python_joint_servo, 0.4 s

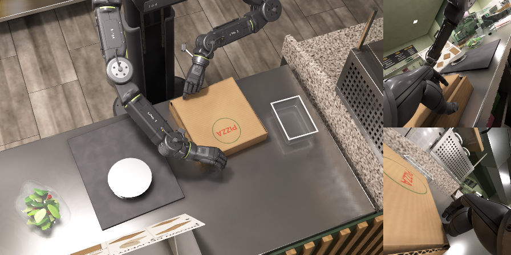R joints 66 18 -89 37 -22 35 86, 683 -61 43, 24 40 -88, 46 76 47, 14, tips 14 25 105, 18 52 106, 4 52 105, -10 52 103, -23 54 92. L joints 32 36 -77 125 -4 -47 61, 383 -49 63, 22 -39 -89, -73 54 -42, 27, tips 12 -13 104, 13 -68 105, 6 -37 62, -8 -34 55, -18 -33 50. Torso joints 833. Base. Camera 1448 -565 1736, -47 24 -85, 43 90 2
right.servo_j([1.144, 0.316, -1.546, 0.646, -0.381, 0.616, 1.507])
right.gripper.move(0.014)
right.move_thumb(0.014, 0.025, 0.105)
right.move_index(0.018, 0.052, 0.106)
right.move_middle(0.004, 0.052, 0.105)
right.move_ring(-0.010, 0.052, 0.103)
right.move_little(-0.023, 0.054, 0.092)
left.servo_j([0.557, 0.627, -1.340, 2.190, -0.077, -0.826, 1.072])
left.gripper.move(0.027)
left.move_thumb(0.012, -0.013, 0.104)
left.move_index(0.013, -0.068, 0.105)
left.move_middle(0.006, -0.037, 0.062)
left.move_ring(-0.008, -0.034, 0.055)
left.move_little(-0.018, -0.033, 0.050)
torso.move(0.833)
base.move(0.000, 0.000, 0.000)

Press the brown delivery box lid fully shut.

right.servo_j([1.143, 0.316, -1.545, 0.646, -0.380, 0.614, 1.505])
right.gripper.move(0.013)
right.move_thumb(0.013, 0.026, 0.105)
right.move_index(0.017, 0.052, 0.106)
right.move_middle(0.004, 0.051, 0.105)
left.servo_j([0.516, 0.643, -1.337, 2.154, -0.118, -0.768, 1.081])
left.gripper.move(0.026)
left.move_thumb(0.012, -0.012, 0.104)
left.move_index(0.013, -0.065, 0.105)
left.move_middle(0.006, -0.037, 0.063)
left.move_little(-0.018, -0.033, 0.049)
